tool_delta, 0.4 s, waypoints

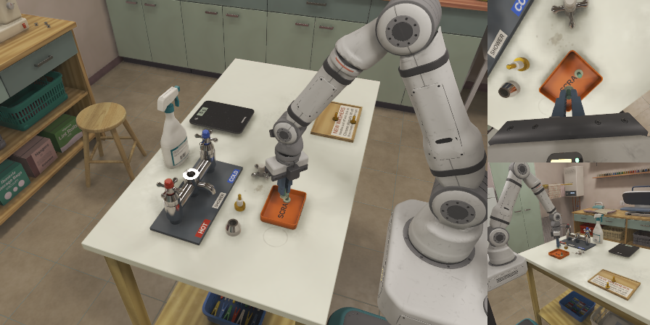R 105 812 803, -1 100 1, 90 1 44, 9. Base. Camera 900, -1 66 75, 100 1 0

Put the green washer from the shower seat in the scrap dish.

R499501505500500500498 B500500500
